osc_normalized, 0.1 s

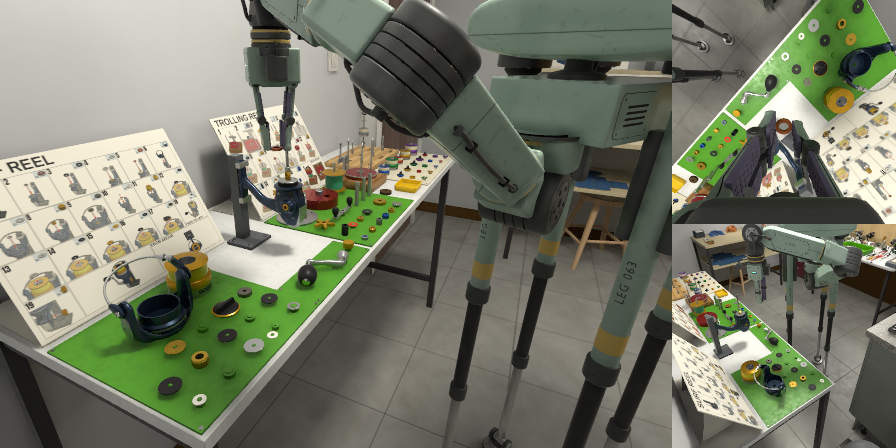R 534 -286 286, 1 0 -100, 98 -20 1, 20. Base. Camera 791 367 431, -46 -79 -41, -87 50 1

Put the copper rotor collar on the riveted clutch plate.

[-0.084, -0.098, 0.028, 0.000, 0.000, 0.000, 0.75, 0.000, 0.000, 0.000]
